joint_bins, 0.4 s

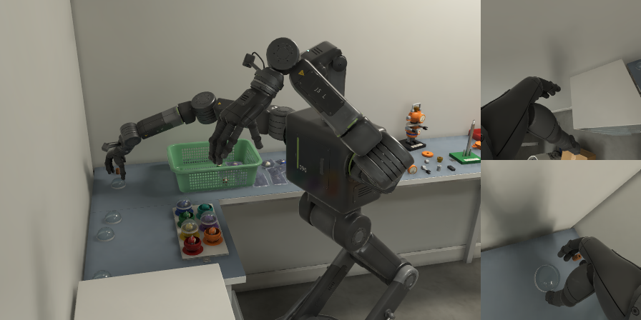R joints 95 69 -118 50 -109 53 -108, 461 -746 55, 0 0 -100, 24 -97 -1, 68, tips 15 5 124, 23 88 125, 6 88 125, -10 41 66, -21 39 60. L joints 128 37 -73 82 86 -105 44, 483 198 517, 0 0 -100, -100 0 0, 96, tips 15 12 123, 21 -106 124, 4 -106 125, -13 -107 122, -28 -104 102. Torso joints 274. Base. Camera 1013 1034 952, -49 -76 -42, -84 54 0

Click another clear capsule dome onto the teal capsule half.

109 123 127 123 130 111 138 150 128 133 128 128 123 128 128 123 128 128 128 128 128 128 128 128 128 128 128 128 128 128 255 128 128 128 128 128 128 128 128 128 128 128 128 128 128 128 128 128 128 128
